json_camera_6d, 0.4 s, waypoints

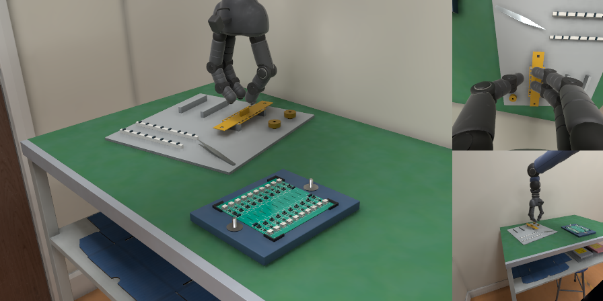R 31 -111 1021, 5 91 41, -79 -22 58, 13, tips 0 -19 176, 15 17 178, -15 16 178. Camera 1189, -5 -91 -41
{"arm": {"position": [0.031, -0.111, 1.021], "rotation": [-0.613, 0.350, -0.708, -0.788, -0.216, 0.576], "gripper": 0.013, "thumb": [0.000, -0.019, 0.176], "index": [0.015, 0.017, 0.178], "middle": [-0.015, 0.016, 0.178]}}

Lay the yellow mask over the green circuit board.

{"arm": {"position": [0.027, -0.119, 1.067], "rotation": [-0.588, 0.360, -0.724, -0.807, -0.201, 0.555], "gripper": 0.013, "thumb": [0.000, -0.019, 0.177], "index": [0.015, 0.018, 0.178], "middle": [-0.015, 0.017, 0.178]}}
